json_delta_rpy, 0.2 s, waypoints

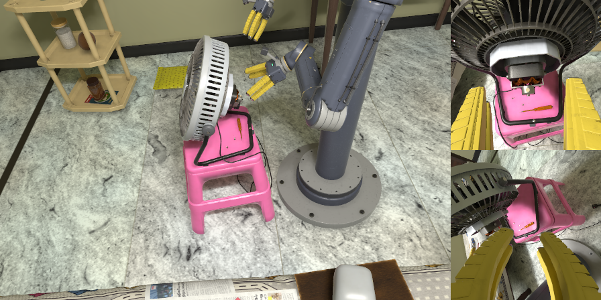R 365 -296 758, 50 50 -70, -37 -61 -70, 41. L 396 2 721, 87 -1 -50, -1 -100 0, 110. Camera 423 1111 1589, 6 -67 -74, -100 2 -10

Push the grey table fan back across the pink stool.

{"right": {"position": {"x": 0.1, "y": 0.0, "z": -0.1}, "grip": 0.36}, "left": {"position": {"x": 21.6, "y": -0.1, "z": -29.7}, "rotation": {"roll": 0.0, "pitch": 0.1, "yaw": 0.0}}}
